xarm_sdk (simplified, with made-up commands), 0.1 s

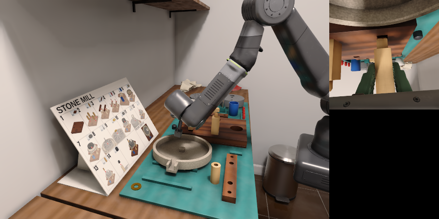R 570 118 913, 21 -81 -54, 97 25 0, 29. Camera 206 862 1258, 52 -78 -35, -84 -55 -2
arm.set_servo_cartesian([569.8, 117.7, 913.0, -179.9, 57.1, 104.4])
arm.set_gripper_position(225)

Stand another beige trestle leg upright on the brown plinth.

arm.set_servo_cartesian([570.6, 116.9, 906.7, -180.6, 57.2, 103.9])
arm.set_gripper_position(0)
